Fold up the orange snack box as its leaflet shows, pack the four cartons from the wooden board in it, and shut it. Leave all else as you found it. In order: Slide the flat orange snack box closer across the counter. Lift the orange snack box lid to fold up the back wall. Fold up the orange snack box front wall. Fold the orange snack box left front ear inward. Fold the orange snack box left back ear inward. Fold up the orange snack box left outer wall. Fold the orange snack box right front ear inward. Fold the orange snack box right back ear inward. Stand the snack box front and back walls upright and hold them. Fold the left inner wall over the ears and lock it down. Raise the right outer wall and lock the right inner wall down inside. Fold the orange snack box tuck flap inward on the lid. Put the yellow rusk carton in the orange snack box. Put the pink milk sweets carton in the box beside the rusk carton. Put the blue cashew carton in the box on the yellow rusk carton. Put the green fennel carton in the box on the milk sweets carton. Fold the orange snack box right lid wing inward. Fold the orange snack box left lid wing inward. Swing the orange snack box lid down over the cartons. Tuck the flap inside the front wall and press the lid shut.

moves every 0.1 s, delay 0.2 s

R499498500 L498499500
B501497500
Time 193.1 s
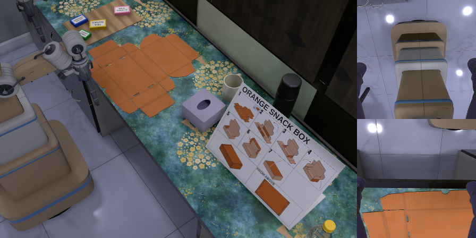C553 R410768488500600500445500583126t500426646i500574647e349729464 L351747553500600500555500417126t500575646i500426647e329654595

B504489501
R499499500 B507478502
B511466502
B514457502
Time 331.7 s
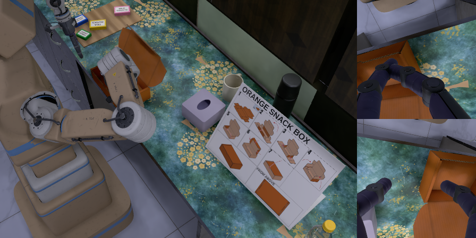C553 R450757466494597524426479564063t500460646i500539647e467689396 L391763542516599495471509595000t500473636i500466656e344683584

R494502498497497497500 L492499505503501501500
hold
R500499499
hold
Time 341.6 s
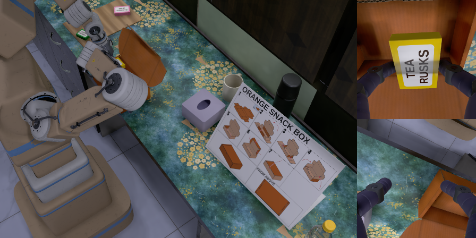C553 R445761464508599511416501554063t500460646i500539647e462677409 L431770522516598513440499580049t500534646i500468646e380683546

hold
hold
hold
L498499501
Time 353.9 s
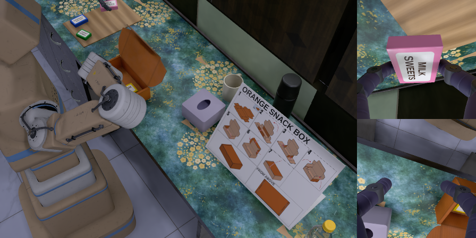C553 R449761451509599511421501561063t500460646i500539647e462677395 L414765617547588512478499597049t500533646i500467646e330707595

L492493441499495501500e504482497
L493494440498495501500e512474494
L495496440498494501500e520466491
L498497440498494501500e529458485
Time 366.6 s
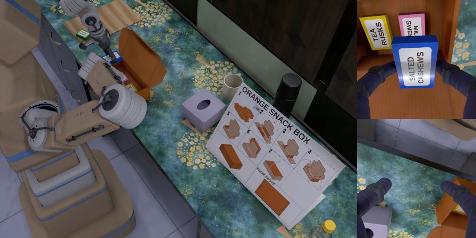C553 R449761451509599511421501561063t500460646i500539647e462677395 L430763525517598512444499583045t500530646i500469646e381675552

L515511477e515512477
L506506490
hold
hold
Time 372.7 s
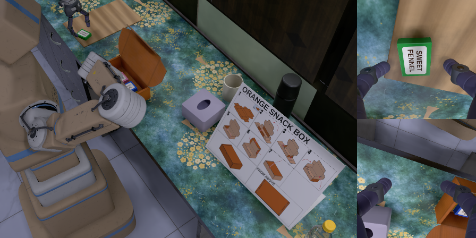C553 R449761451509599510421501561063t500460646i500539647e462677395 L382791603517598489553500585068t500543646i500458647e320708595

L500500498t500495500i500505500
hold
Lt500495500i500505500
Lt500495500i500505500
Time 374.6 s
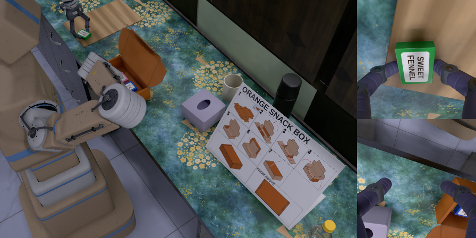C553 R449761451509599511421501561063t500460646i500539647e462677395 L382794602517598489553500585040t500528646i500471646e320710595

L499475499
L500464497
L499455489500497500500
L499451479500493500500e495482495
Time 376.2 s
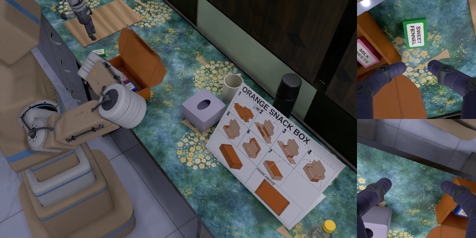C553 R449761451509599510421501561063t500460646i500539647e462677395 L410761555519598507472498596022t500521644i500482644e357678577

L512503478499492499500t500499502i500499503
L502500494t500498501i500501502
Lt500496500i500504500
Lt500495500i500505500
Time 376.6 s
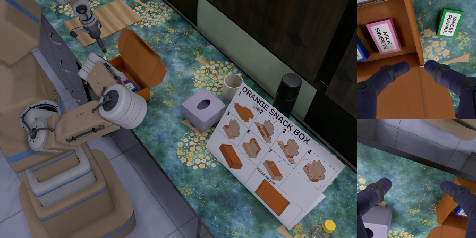C553 R449761451509599511421501561063t500460646i500539647e462677395 L418763541518598510455499589019t500519646i500483646e368676569

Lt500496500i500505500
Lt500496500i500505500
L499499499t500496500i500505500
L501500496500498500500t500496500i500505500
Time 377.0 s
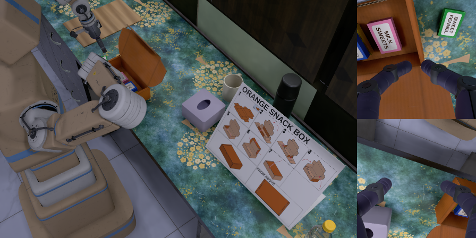C553 R449761451509599511421501561063t500460646i500539647e462677395 L418763542519598509455500589009t500513646i500487647e368676569

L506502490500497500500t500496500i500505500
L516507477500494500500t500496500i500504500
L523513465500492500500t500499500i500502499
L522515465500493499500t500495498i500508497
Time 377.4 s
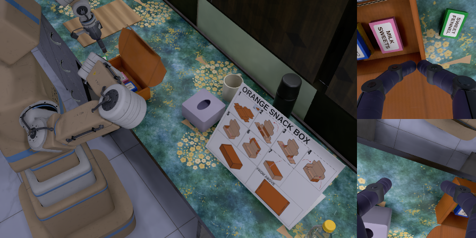C553 R449761451509599511421501561063t500460646i500539647e462677395 L420763540518598510453500588000t500509646i500493647e370677568

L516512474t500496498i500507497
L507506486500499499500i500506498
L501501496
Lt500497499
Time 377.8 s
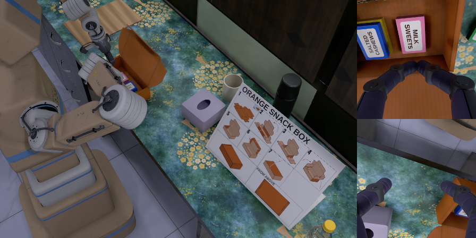C553 R450761451509599511421501561063t500460646i500539647e462677395 L429769527517598511446500584000t500507646i500494647e383680556

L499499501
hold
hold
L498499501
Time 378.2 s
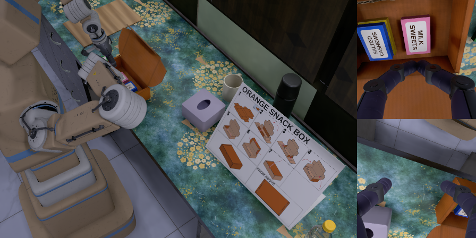C553 R449761451509599511421501561063t500460646i500539647e462677395 L429770526518598511446500584000t500508646i500495647e384680555

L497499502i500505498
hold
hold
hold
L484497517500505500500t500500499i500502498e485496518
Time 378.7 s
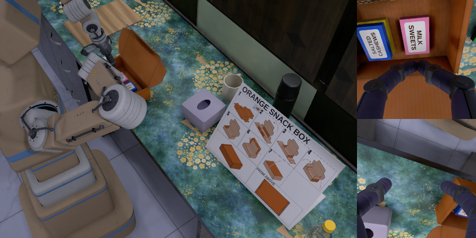C553 R449761451509599511421501561063t500460646i500539647e462677395 L429770526518598511446500584000t500508646i500494647e384681556

L470495534500510500500t500514501i500487501e468495536
L464499543500513500500t500524501i500469501e461500544
L464506543500513500500t500533500i500464500e460508543
L467513542500512501500e461514540
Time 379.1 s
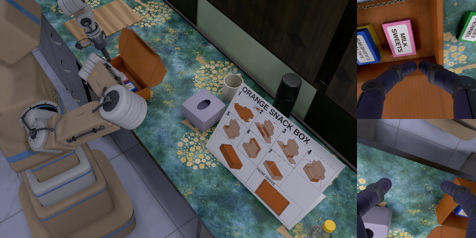C553 R449761451509599511421500561063t500460646i500539647e462677395 L421769535519598510454500589009t500515647i500489647e377679563

L470518539500511501500e463520536
L475518533500509500500t500503499i500495499e469520528
L480516525501506500500i500499500
L489509513501503500500
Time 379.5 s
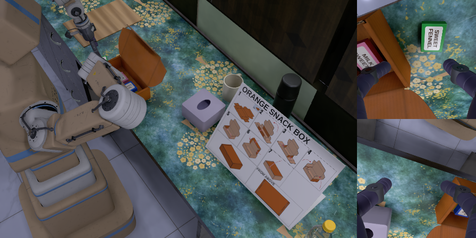C553 R449761451509599511421501561063t500460646i500539647e462677395 L408775552520598506470501595068t500543646i500458647e360684580

hold
L499498500
hold
hold
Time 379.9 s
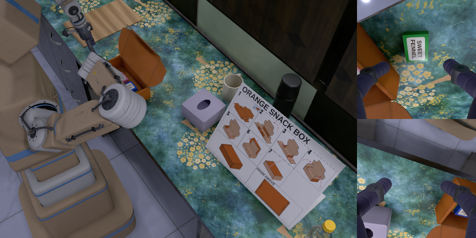C553 R449761451509599511421501561063t500460646i500539647e462677395 L404779558521598505474500596068t500543646i500458647e353689586

hold
L500499499
L500502499
L502516501
L505531503
L506535503
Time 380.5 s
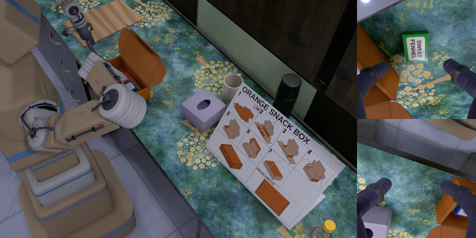C553 R449761451509599511421501561063t500460646i500539647e462677395 L405779558520598505474500596068t500543646i500458647e353689586

L505529501
L503519500
L501511500
L500504500
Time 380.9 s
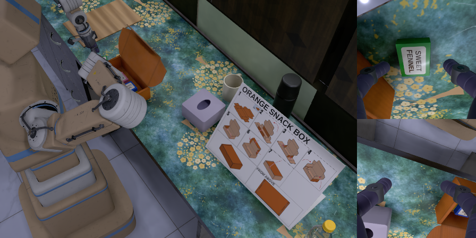C553 R449761451509599511421501561063t500460646i500539647e462677395 L407792559520598505474500596068t500543646i500458647e359698587

Lt500495500i500505500
L500499499
Lt500495500i500505500
Lt500495500i500505500
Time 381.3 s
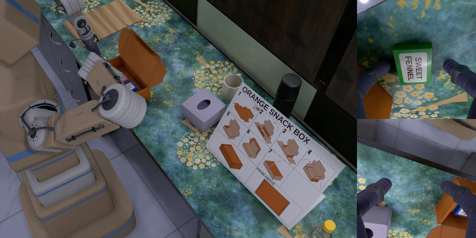C553 R449761451509599511421501561063t500460646i500539647e462677395 L408796559520598505474500596064t500540646i500460647e360700588

Lt500495500i500505500
Lt500495500i500505500
Lt500496500i500505500
Lt500496500i500505500
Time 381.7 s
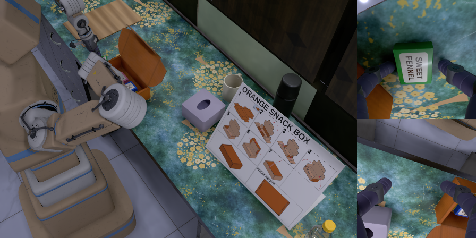C553 R449761451509599511421501561063t500460646i500539647e462677395 L408796559520598505474500596053t500535646i500465647e360701588

Lt500496500i500505500
Lt500496500i500505500
Lt500500501i500501500
Lt500497499i500506498
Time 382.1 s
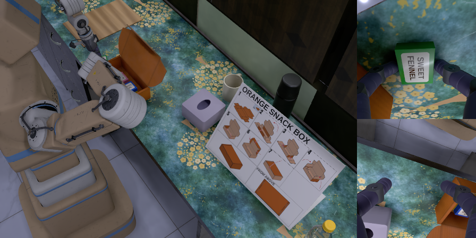C553 R449761451509599511421501561063t500460646i500539647e462677395 L408796559520598505474500596043t500530646i500470647e360700588

Lt500494498i500511497
Lt500492498i500512497
Lt500492498
hold
L499497499
L499493499
L499486500
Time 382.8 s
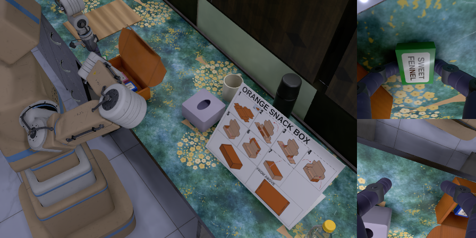C553 R449761451509599511421501561063t500460646i500539647e462677395 L408796559520598505474500596040t500529646i500472646e360700588

L499474500e493481496
L499463499
L501454496
L504450492500498501500
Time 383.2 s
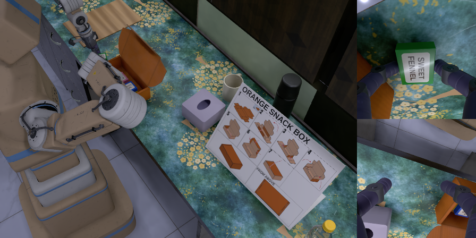C553 R449761451509599511421501561063t500460646i500539647e462677395 L408788559521598506474500596040t500529646i500472646e357693586

L510454481500494501500
L517465469500491500500
L524481459500488500500e538480466
L528497454500487500500e546488461
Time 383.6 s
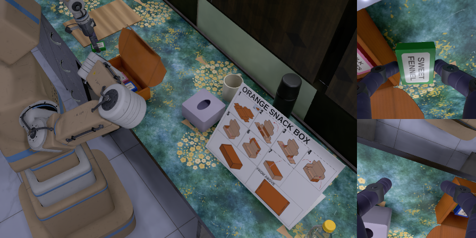C553 R449761451509599511421501561063t500460646i500539647e462677395 L411770554520598507468500595040t500529646i500472646e359682579

L529506453500488500500
L527508456499489500500
L523508464499491500500
L516506475500494499500
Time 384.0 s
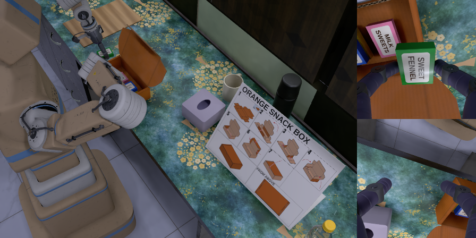C553 R449761451509599511421501561063t500460646i500539647e462677395 L423769535518598511452499588040t500529646i500472646e378679562

L508503487
hold
hold
hold
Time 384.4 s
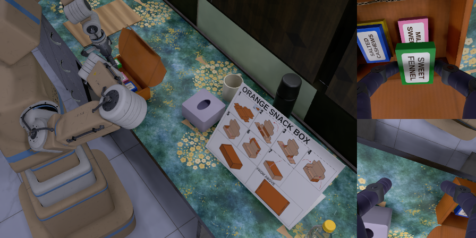C553 R449761451509599511421501561063t500460646i500539647e462677395 L429771526517598512445499584040t500529646i500472646e384681555

L501518502499498500500
L504536504499495500500
L504540504e516525499
L501531502501498499500
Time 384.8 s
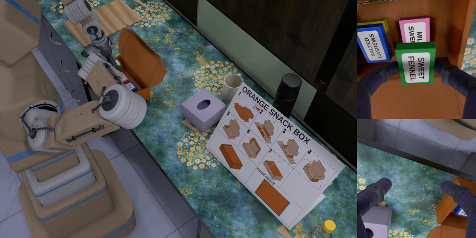C553 R449761451509599511421501561063t500460646i500539647e462677395 L429774527517598511445500583040t500529646i500472646e385683556

L499521501
L498513500
L499506500
R501498503501499500500t500505500i500495500 L499503500t500494499i500508499
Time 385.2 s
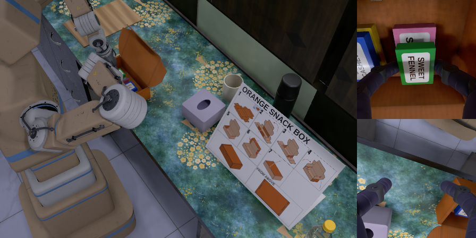C553 R449761451509599511421501561063t500460646i500539647e462677395 L430788528517598513441500581040t500529646i500472646e391692555

R511497514504497502500 L499501501t500498500i500503500
R522495527509494503500t500505500i500495500 L498498500t500501500i500499500
R528494533511493504500t500505500i500495500 L497488499t500503500i500497500
R530494534511493504500t500505500i500495500 L495475498t500505500i500495500
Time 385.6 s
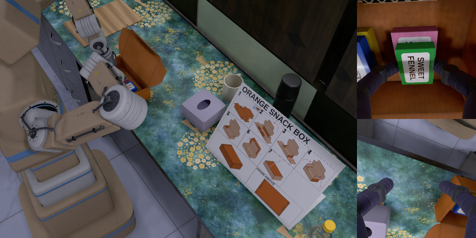C553 R451761453507599513419498559056t500463646i500536647e463678394 L430790528517598513441500581041t500529646i500471647e391693555

R530494534512493504500t500507498i500490498 L493460496500503500500t500507500i500493500
R529494535512493504500t500502500i500498500e507513504 L491450497499506500500t500499500i500501500
R529494535512493503500 L487449506498508499500t500494500i500509499
R529494535512492503500 L484454520496509496500t500496500i500504500e459476529
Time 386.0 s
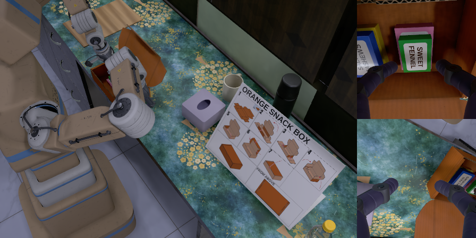C553 R464759468498596529414484549044t500469646i500530646e467686394 L429781527518598512443500582051t500534646i500467647e388687556

R526494532511493503500i500501500 L484464535494512494500t500497499i500504499
R521495526509495502500 L485475546493515492500t500501500i500499500
R512497515506497501500 L487484552492516491500i500499500
L488488554492516491500t500501501
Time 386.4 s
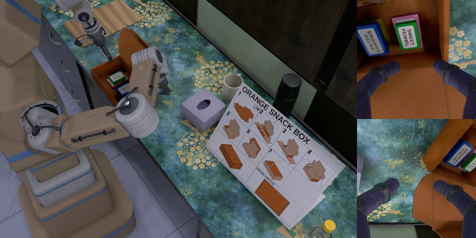C553 R475757482489590543411472536044t500469646i500530647e469690398 L424763534524597504455507589042t500530646i500471646e371677568

L489491554492517491500
L490494553493517491500e449528525
L492496546494514492500e464521514
L494496537495511494500
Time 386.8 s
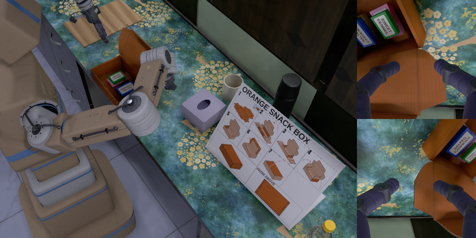C553 R479756486487587547411469532044t500469646i500530646e470692400 L419757558537591483482525595043t500531646i500471646e339690590

L497498520498506497500
hold
hold
L499498498
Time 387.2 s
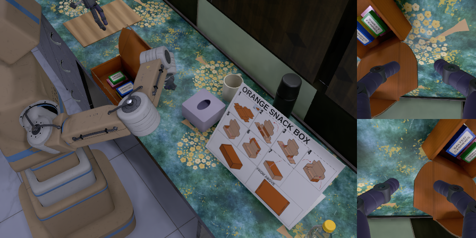C553 R479756486487587547411469532044t500469646i500530646e470692400 L417756571540587472497532595043t500531646i500471646e333694592

hold
hold
L500498498
L500498497
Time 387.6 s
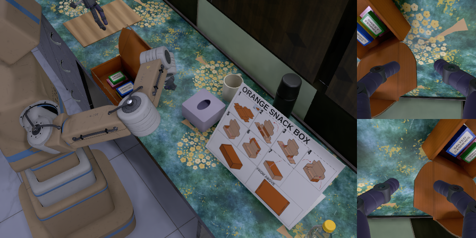C553 R479756486487587547411469532044t500469646i500530646e470692400 L417756571540587473497531595043t500531646i500471646e333694592

R500499498
hold
hold
hold
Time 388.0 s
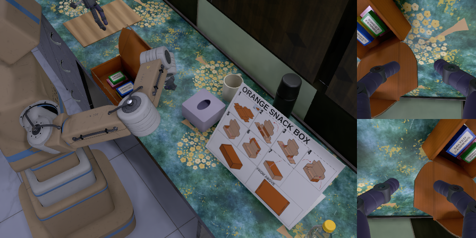C553 R479756486487587547411469532044t500469646i500530646e470692400 L417756570540587473496531595043t500531646i500471646e333694592

R509507510506491503500 L512507504495509495500
R518516522511482506500 L525515508491518491500
R519521530514477508500 L533518507490521489500
R511516531513478507500t500505500i500495500 L532514500490520490500t500495499i500504500
R501509526510484505500 L525508492493515493500t500494499i500506499
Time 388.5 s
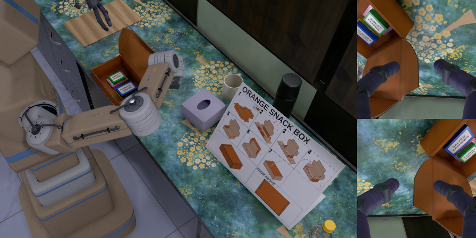C553 R482760491477583551409463518044t500469646i500530646e472696404 L422759572541583462510537592043t500531646i500471646e337697593

R493502521506492502500t500506500 L517503487497508496500t500495500i500504500
R490499514t500506500i500495500 L511500485t500496500i500504500
R491499510t500506500 L508499487499500499500t500496501i500503501
R495499505500500500500t500506500i500496500 L505499492t500495500i500504500
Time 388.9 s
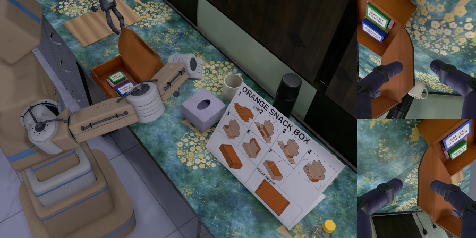C553 R484764503458573554411455491034t500474646i500525646e472703420 L434764570538574445533544583033t500525646i500475646e350702592

Rt500506500i500496500 Lt500495500i500504500
R499499499t500506500i500496500 Lt500494500i500505500
Rt500506500i500496500 Lt500495500
Rt500506500i500496500 Lt500495500i500504500
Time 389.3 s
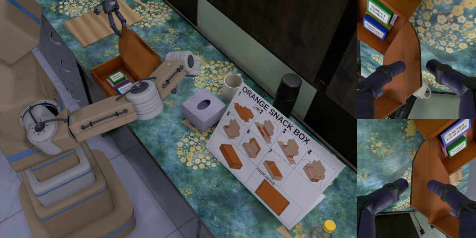C553 R482764506457573554411455491021t500483646i500520646e471704422 L436764567539573444534545583023t500519646i500479646e352702591

Rt500506500i500496500 Lt500495500i500505500
Rt500506499i500496500 Lt500495500
Rt500506499i500496500 Lt500495500i500505500
Rt500504500i500496500 Lt500495500i500505500
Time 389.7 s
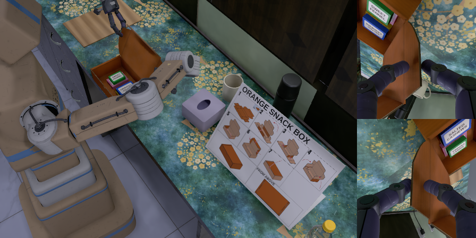C553 R481764506457573554411455491009t500491646i500516646e472704422 L436764567539573444534545583011t500513646i500485646e351702591

Rt500499500i500499500 Lt500495500i500505500
Rt500506497i500490496 Lt500499499i500502499
Rt500513492i500480490 Lt500493496i500511495
Rt500518489i500473485 Lt500488493i500519490
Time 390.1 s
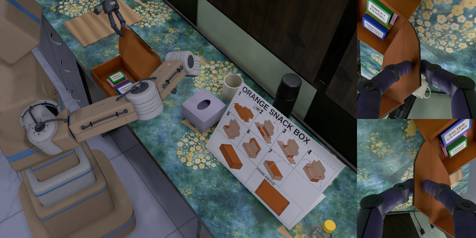C553 R481764506457573554411455491004t500493646i500514647e472704422 L436764567539573444534545583003t500508646i500488647e351702591

R498498498500501499500t500517490i500474486 Lt500484491i500524487
R494496496497507498500t500516492 Li500524487
R490492494494513496500t500515492 Lt500484491i500525486
R486490494492516494500
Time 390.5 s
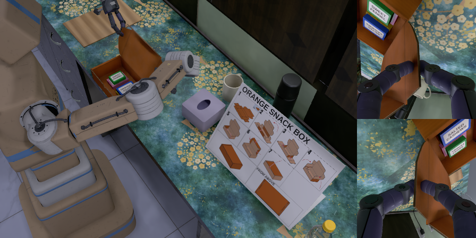C553 R481764506459573554411456492000t500496644i500511645e472703420 L436764566539573444534545583000t500506645i500490645e352702591

R484490496492517494500
R484491498492517494500e496485496 Lt500485492i500524487
R484492501493517494500e494484504
R483493505493516494500
